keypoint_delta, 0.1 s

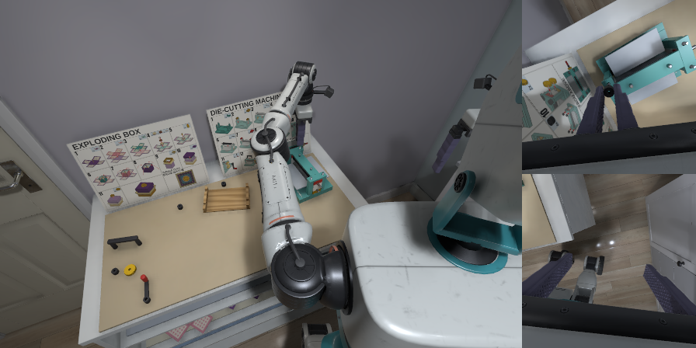R 511 528 499, 0 100 0, 100 0 -2, 128. L 108 637 769, 0 100 0, 6 0 -100, 17. Base. Camera 784, -4 73 69, 100 6 0

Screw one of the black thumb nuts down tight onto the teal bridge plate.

R499500500 L502511500501500519502500484 B500500500
